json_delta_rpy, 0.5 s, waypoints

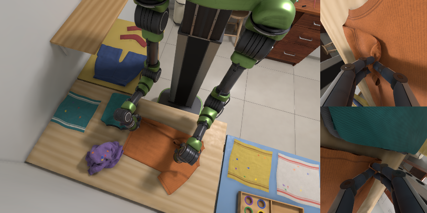R 381 -230 35, -55 5 -83, -76 -44 48, 0, tips 0 -6 147, 12 6 148, -12 5 148. L 469 95 46, -55 5 -83, 74 -44 -51, 0, tips 0 6 146, 12 -6 148, -12 -5 147. Base. Camera 685 5 1081, -39 -11 -91, -31 95 1

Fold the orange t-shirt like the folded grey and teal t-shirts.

{"right": {"position": {"x": 4.4, "y": -0.6, "z": -1.8}, "rotation": {"roll": -0.1, "pitch": 0.6, "yaw": 0.0}, "thumb": {"thumb_x": 0.0, "thumb_y": 16.6, "thumb_z": -7.8}, "index": {"index_x": 0.0, "index_y": -13.0, "index_z": -6.1}, "middle": {"middle_x": 0.0, "middle_y": -14.0, "middle_z": -6.2}}, "left": {"position": {"x": 5.3, "y": -0.9, "z": -4.5}, "rotation": {"roll": -0.1, "pitch": 0.2, "yaw": 0.0}, "thumb": {"thumb_x": 0.0, "thumb_y": -24.9, "thumb_z": -14.5}, "index": {"index_x": 0.0, "index_y": 20.7, "index_z": -10.9}, "middle": {"middle_x": 0.0, "middle_y": 19.4, "middle_z": -9.8}}, "base": {"forward": -0.3, "left": -0.3, "turn_left": 0.0}}
